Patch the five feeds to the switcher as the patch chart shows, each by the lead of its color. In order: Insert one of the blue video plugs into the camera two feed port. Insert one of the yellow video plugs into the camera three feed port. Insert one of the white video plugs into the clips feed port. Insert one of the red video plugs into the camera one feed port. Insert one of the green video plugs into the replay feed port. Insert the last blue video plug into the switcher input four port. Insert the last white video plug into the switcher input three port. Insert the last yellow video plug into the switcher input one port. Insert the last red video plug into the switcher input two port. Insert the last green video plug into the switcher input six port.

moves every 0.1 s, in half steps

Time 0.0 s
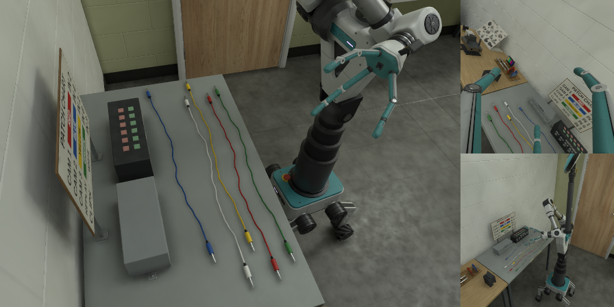C551 R559620383430527434430488570175t500404700i583548700m417548700e536560468

R503498500
R503490500t500506500i495497500m505497500e505488512
R503476500t500512500i490494500m510494500e517472529
R503472500t500512500i490494500m510494500e520466534
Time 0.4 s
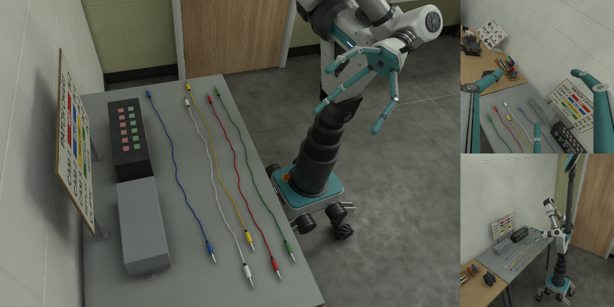C551 R559618383430527434430488570160t500414700i575543700m425543700e537559469

R504480501t500511500i491495500m509495500
R503490500t500511500i490495500m510495500
Rt500511500i491495500m509495500
Rt500511500i491495500m509495500
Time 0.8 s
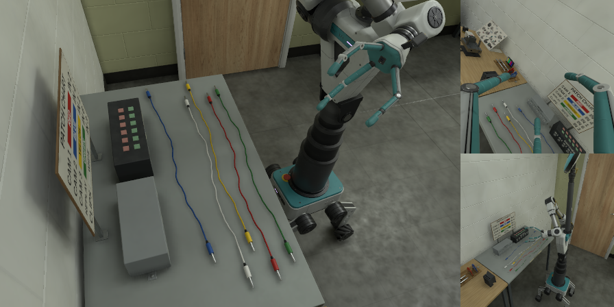C551 R559616383430527434429488570133t500428700i563537700m437537700e539556472

Rt500511500i491494500m509494500
Rt500511500i491494500m509494500
Rt500511500i490494500m510494500
R504498498t500511500i490495500m510495500
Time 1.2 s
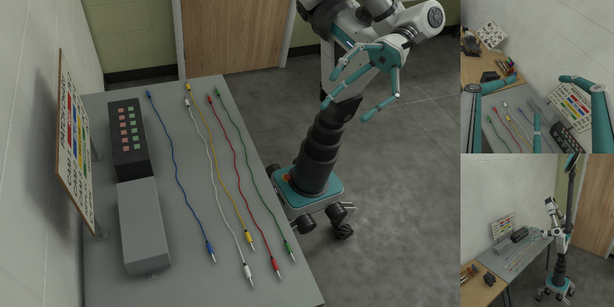C551 R559616383430527434429488570104t500443700i551529700m449529700e539556472

R506498500t500511500i490495500m510495500
Rt500512500i490494500m510494500
Rt500512500i490494500m510494500
Rt500512500i490494500m510494500
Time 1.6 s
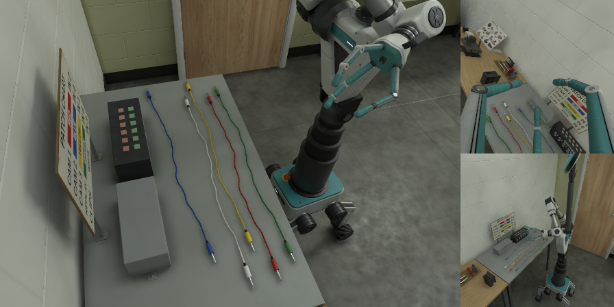C551 R560616383430527434429488570074t500459700i538522700m462522700e539556472

Rt500512500i489494500m511494500
Rt500512500i489494500m511494500
Rt500513500i489494500m511494500
R504496498t500506500i489494500m511494500
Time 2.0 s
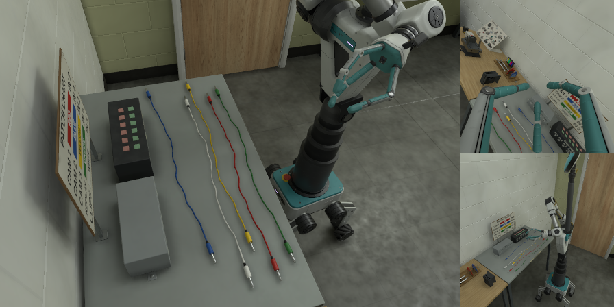C551 R560616383430527434429488570042t500475700i525514700m475514700e539556472

R506484500t500506500i495497500m505497500e509480508
R506468500t500502500e519458514
R507450501499500501500t500508498i493496498m507496498e524438521
R506438502t500501500i498498500m502498500e521432524
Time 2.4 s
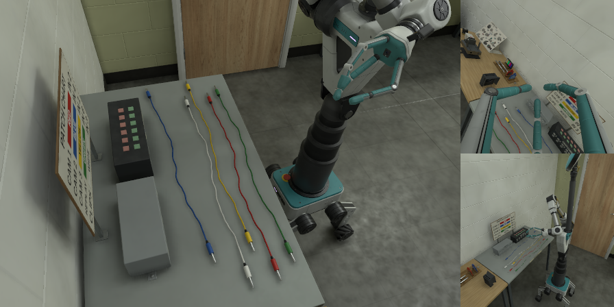C551 R560610384430526434430488570027t500481699i517510699m483510699e542550474

R503434500i499499500m501499500e517432526
R501438499e513436522
R501444499t500499500e512440516
R503450500e511442512
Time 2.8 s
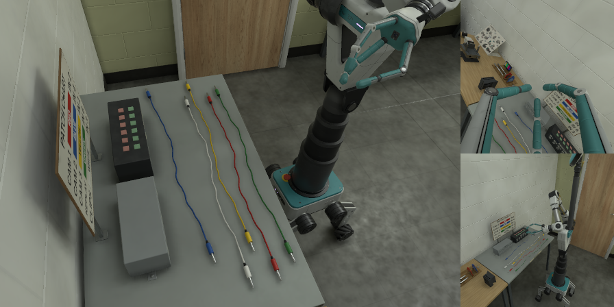C551 R560600383430526434430488570029t500479700i518510699m482510699e545539478

R501450499e509442511
R501448499e509442511
R501450499e508442509
R501452499e509442508
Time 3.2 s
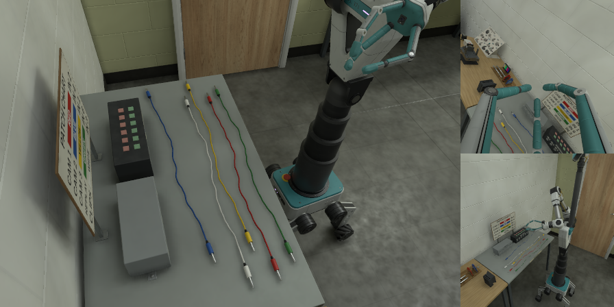C551 R560591383430526434429488570030t500479700i518510699m482510699e547529480

R501462499e511446502
R501476499501500499500e509462502
hold
hold
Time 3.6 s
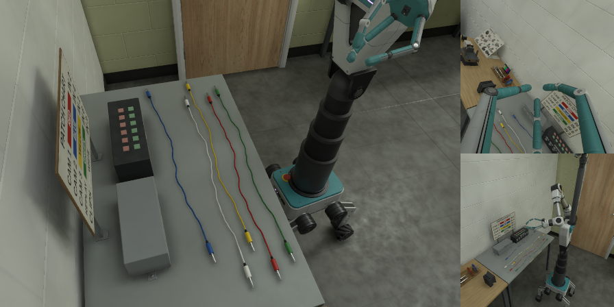C551 R560588383430527434429488570030t500479700i518510699m482510699e548522480

hold
hold
hold
B501502501
B504509503
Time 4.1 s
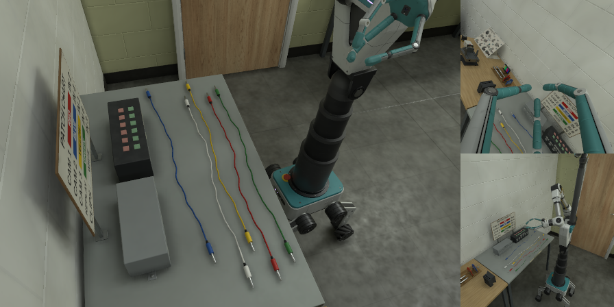C551 R560587383430527434429488570030t500479700i518510699m482510699e548522480

B509521508
B514535512
B518546516
B521554519
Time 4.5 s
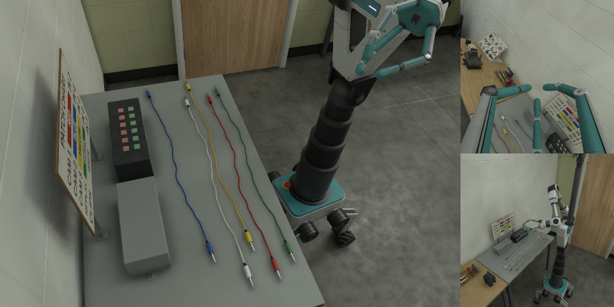C551 R563587369432527431427489567030t500479700i518510699m482510699e550522463

B523557521
B523558521
B522555521
B521551519
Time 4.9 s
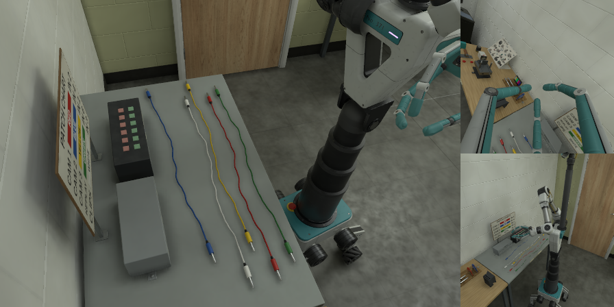C551 R572588337437528428423488563030t500479700i518510699m482510699e552522433

B518543516
B514534512
B509522509
B504510504
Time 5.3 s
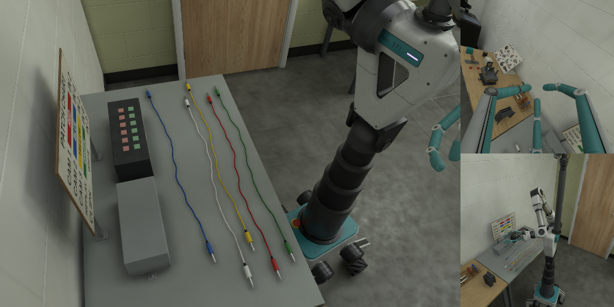C551 R578588319439528425421487560030t500479700i518510699m482510699e553521416

hold
hold
hold
hold
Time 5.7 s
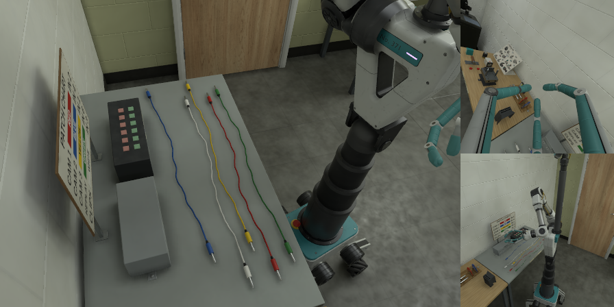C551 R577587322440527425421488560030t500479700i518510699m482510699e552521417

hold
hold
hold
hold
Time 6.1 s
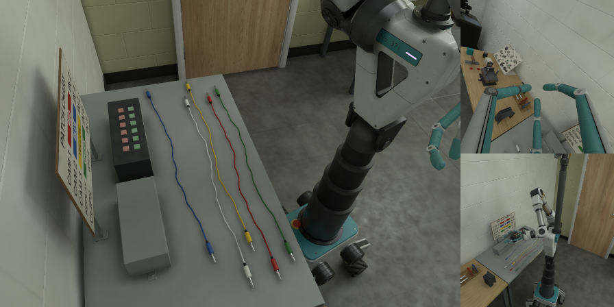C551 R578587320440527425421488560030t500479700i518510699m482510699e553521415

hold
hold
hold
R502498499500500497500
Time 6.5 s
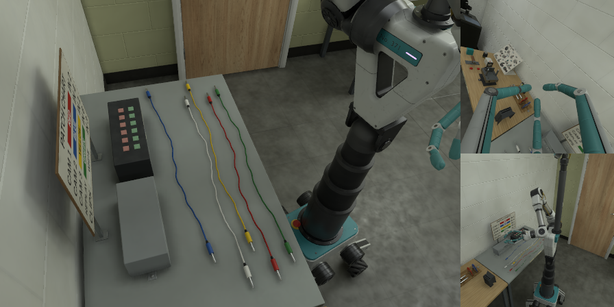C551 R578587321440527425421488560030t500479700i518510699m482510699e553521415

R497498497499502493500
R492496494497504487500
R484496490497504481500e461516497
R477496488495506475500e444522496
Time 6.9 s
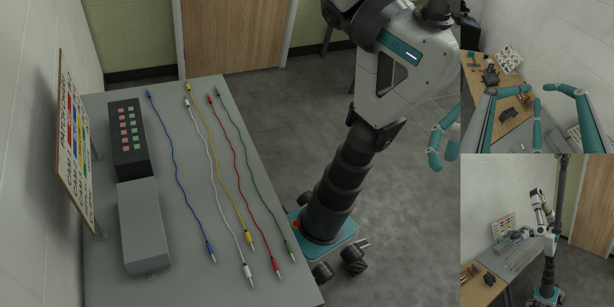C551 R576587319441531426421495561030t500479700i518510699m482510699e550522415

R469498485494508468500e431530496
R460500481493510461500e422536498
R452502481492512457500e411544500
R442506479492516451500e403554501
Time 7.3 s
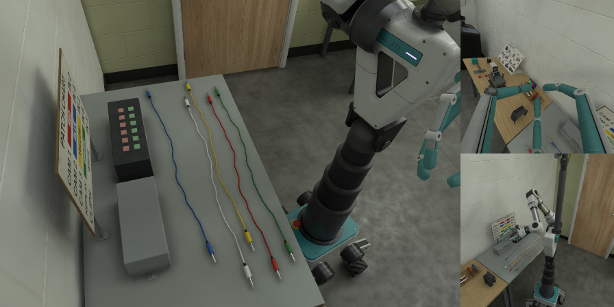C551 R569588316444541428426516566030t500479700i518510699m482510699e537528415

R428512477491520447500e396566502
R418520475492522444500e392578506
R408532476492526441500e389590508
R400544478492530438500e388602514
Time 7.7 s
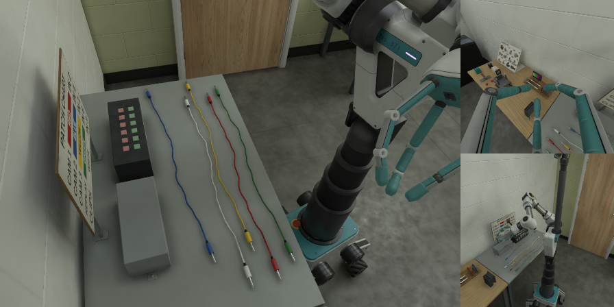C551 R554593313452556433446541573030t500479700i518510699m482510699e519540416

R391558480494534437500e389614518
R384572484495536436500e392626524
R377590489497538434500e398634532
R374606497498542436500e406644538
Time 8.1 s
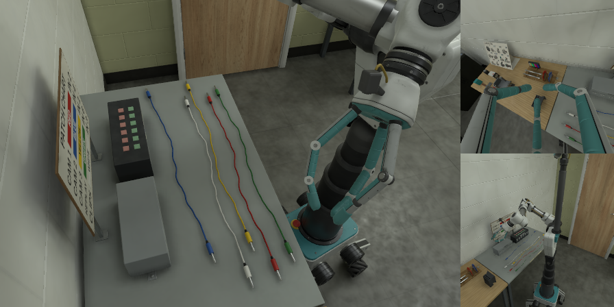C551 R535607311463571440482557580030t500479700i518510699m482510699e501561419

R373624506501546436500e419648543
R377638516502548438500e431652549
R382652525505550441500e442654555
R389664537507550444500e454652560
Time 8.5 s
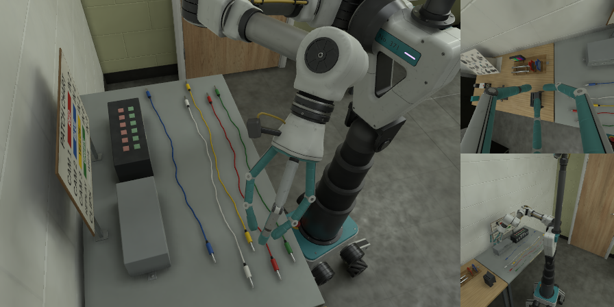C551 R514632314476583450526555580030t500479700i518510699m482510699e488586427

R398674547508550448500e465646570
R410678558511548451500e476640573
R424682568513548454500e486630575
R435678574515546459500e496624572
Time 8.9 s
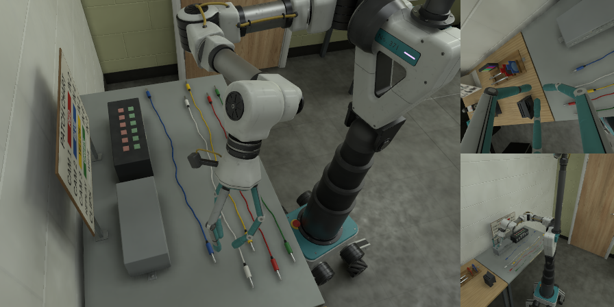C551 R499663325490592461562537570030t500479700i518510699m482510699e483610439

R447672580516544463500e503612571
R460664582515542466500e509600569
R471652583516538470500e513590568
R480638581515534474500e515576561
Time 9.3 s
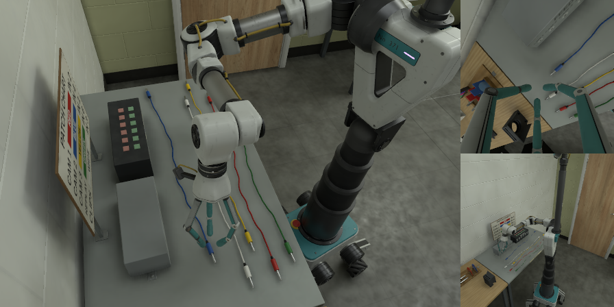C551 R492692340501596471582516555030t500479700i518510699m482510699e484628451

R486622575514530480500e517566554
R492602567514526483500e516554547
R497584558511520485500
R501564547509516489500
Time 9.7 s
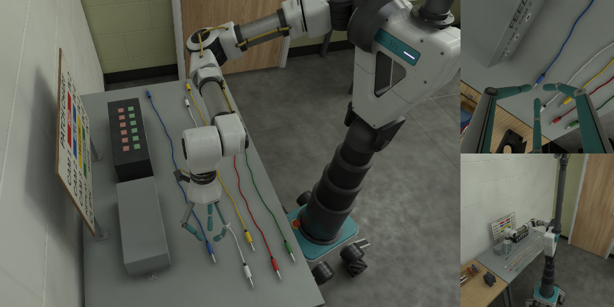C551 R491709352507597477590503543030t500479700i518510699m482510699e487638459

R502544533506512492500
R501524520
R502510509
hold
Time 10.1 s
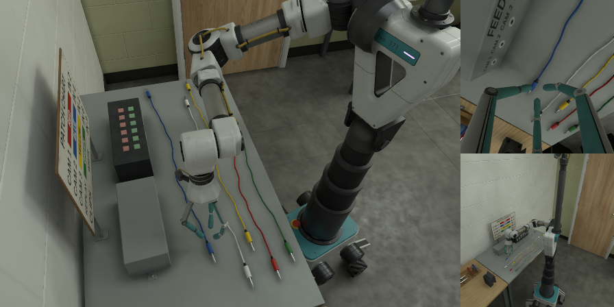C551 R491714355509597479592500539030t500479700i518510699m482510699e488641462

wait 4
R503496497
hold
R503496497
hold
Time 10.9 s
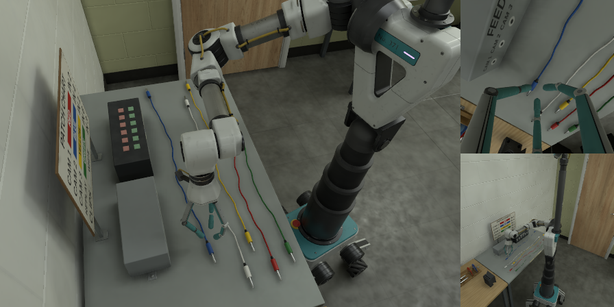C551 R491714355509597479592500539030t500479700i518510699m482510699e488641462

hold
R507502486507500502500
R510506475514500507500
R513518466522500510500
R513528466527500513500
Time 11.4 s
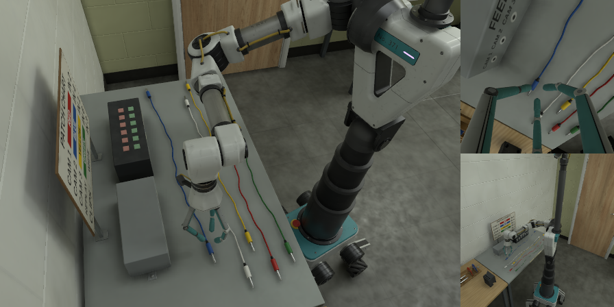C551 R492716352507599485592500539030t500479700i518510699m482510699e488641455

R509534471526502512500
R509532479522500510500
R507524489514500507500
R505516496
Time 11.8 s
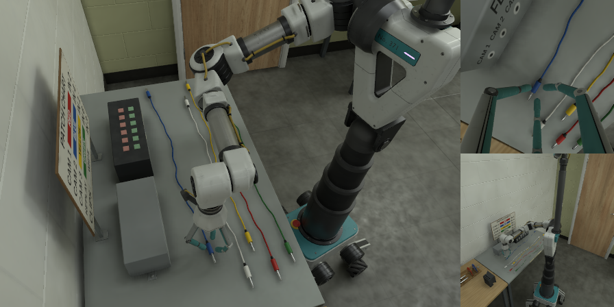C551 R493721349501600499592500539030t500479700i518510699m482510699e490641442

R503510500503500503500
hold
hold
hold
hold
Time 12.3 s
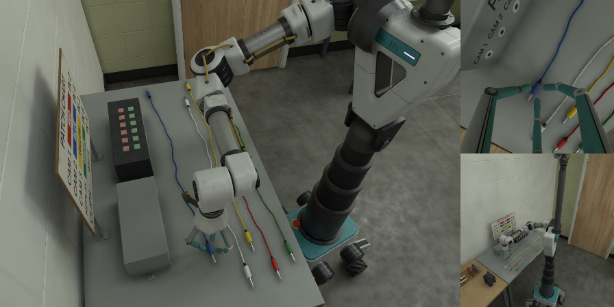C551 R493723349500600500592500539030t500479700i518510699m482510699e491642441

R502500499
R502504499
R501508502
R501510502
R501510502
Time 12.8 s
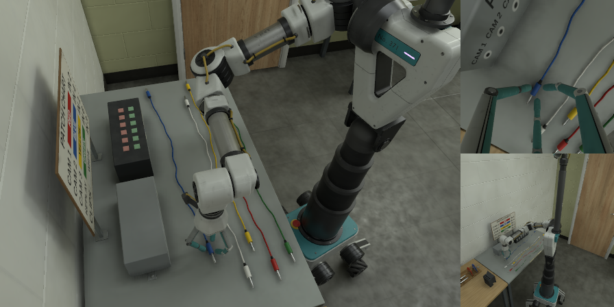C551 R492724350500600500592500539030t500479700i518510699m482510699e491642441

R501510502
R503510500
R503510500
R503510500
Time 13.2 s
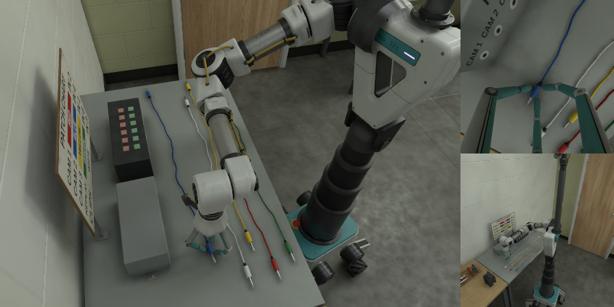C551 R492726350500600500592500539030t500479700i518510699m482510699e491643441

R503508500
R503508500
R503498500
hold
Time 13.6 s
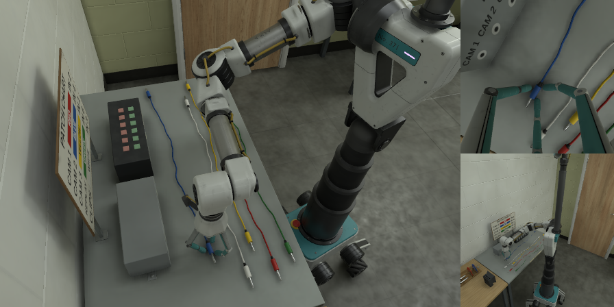C551 R492727350500600500592500539030t500479700i519510699m482510699e492644441

R502498499
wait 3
Rt500501500
Rt500505500i496498500m504498500
R501500502
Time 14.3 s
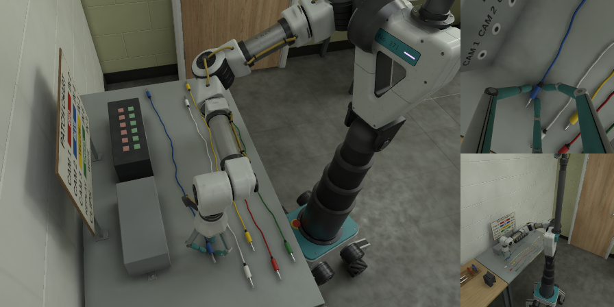C551 R492727350500600500592500539027t500480700i518510699m482510699e492644441

R501502502499500498500t500505500i496498500m504498500
Rt500505500i496498500m504498500
Rt500501500i496497500m504497500
Rt500502499i499499499m501499499
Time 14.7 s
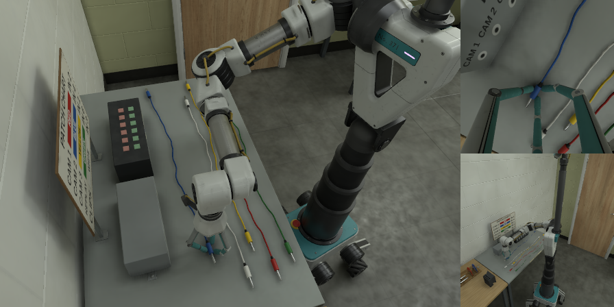C551 R492727350500600499592500539019t500484700i514509700m487508700e491644441

R503502500499500498500t500507497i493495497m506495497
R503502500497502500500t500513496i487492495m512492495
R501500502492504497500t500515495i484490494m515490494
R503500503488508495500i489490495
